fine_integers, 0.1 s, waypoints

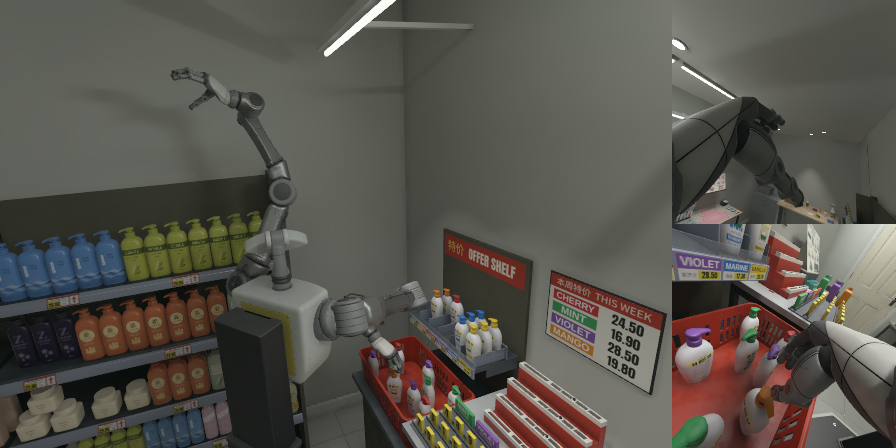R 518 -192 825, 15 -22 -97, -42 -90 14, 35, tips 14 25 134, 26 76 135, 6 76 136, -10 44 71. L 60 358 2043, -63 76 -17, 57 29 -77, 104, tips 9 10 133, 25 -112 135, 6 -113 135, -11 -113 131. Base. Camera -729 -760 1855, 81 54 -25, 54 -84 -7
51760,-19228,82456,28794,-6245,2819,3455,1442,2527,13400,2557,7594,13507,643,7610,13552,-1036,4371,7112,6009,35802,204257,-13526,-11022,77,10370,876,998,13307,2488,-11244,13485,649,-11262,13530,-1135,-11327,13128,0,0,0

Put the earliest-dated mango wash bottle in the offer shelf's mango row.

51738,-19220,82504,29956,-1131,2494,3452,1428,2540,13399,2581,7605,13509,643,7600,13552,-1044,4386,7081,6049,35866,204243,-13585,-10994,146,10370,876,998,13307,2488,-11244,13485,649,-11262,13530,-1135,-11327,13128,-10,19,15
